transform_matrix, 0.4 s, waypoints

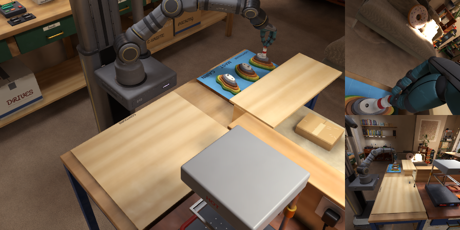R 431 486 137, 0 0 -100, 42 91 0, 0, tips 13 33 105, 18 46 106, 3 42 106. Base. Camera 1122 -652 916, -55 47 -69, 66 75 -2
matrix: -0.908 0.419 0.001 0.431 0.419 0.908 0.001 0.486 -0.001 0.002 -1.000 0.137; gripper: 0.000; thumb: 0.013 0.033 0.105; index: 0.018 0.046 0.106; middle: 0.003 0.042 0.106
base: 0.000 0.000 0.000

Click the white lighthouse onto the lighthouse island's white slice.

matrix: -0.908 0.419 0.002 0.429 0.419 0.908 0.002 0.485 -0.001 0.003 -1.000 0.118; thumb: 0.013 0.042 0.102; index: 0.017 0.039 0.104; middle: 0.004 0.036 0.104
